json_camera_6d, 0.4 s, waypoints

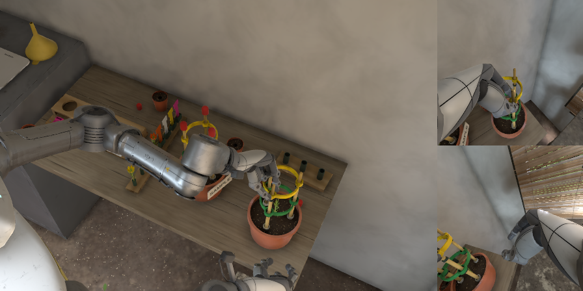R 140 279 1100, 26 -24 94, 94 29 -18, 16, tips 15 28 134, 16 73 136, 7 47 80, -11 44 71. L 133 110 1169, 42 77 48, -67 62 -41, 7, tips 15 -32 135, 17 -61 136, 7 -49 69, -11 -46 61. Base. Camera 2041, 0 -60 -80
{"right": {"position": [0.140, 0.279, 1.100], "rotation": [0.232, -0.926, -0.298, 0.938, 0.293, -0.183], "gripper": 0.016, "thumb": [0.015, 0.028, 0.134], "index": [0.016, 0.073, 0.136], "middle": [0.007, 0.047, 0.080], "ring": [-0.011, 0.044, 0.071]}, "left": {"position": [0.133, 0.110, 1.169], "rotation": [0.618, 0.149, -0.772, -0.667, 0.619, -0.415], "gripper": 0.007, "thumb": [0.015, -0.032, 0.135], "index": [0.017, -0.061, 0.136], "middle": [0.007, -0.049, 0.069], "ring": [-0.011, -0.046, 0.061]}, "base": [0.000, 0.000, 0.000]}

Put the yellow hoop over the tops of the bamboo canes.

{"right": {"position": [0.139, 0.279, 1.101], "rotation": [0.229, -0.927, -0.297, 0.939, 0.291, -0.184], "gripper": 0.015, "thumb": [0.015, 0.029, 0.134], "index": [0.016, 0.073, 0.136], "middle": [0.007, 0.047, 0.080], "ring": [-0.011, 0.044, 0.071]}, "left": {"position": [0.133, 0.118, 1.179], "rotation": [0.616, 0.152, -0.773, -0.671, 0.615, -0.414], "gripper": 0.000, "thumb": [0.016, -0.041, 0.132], "index": [0.019, -0.052, 0.133], "middle": [0.007, -0.049, 0.069], "ring": [-0.011, -0.046, 0.060]}, "base": [0.000, 0.000, -0.001]}
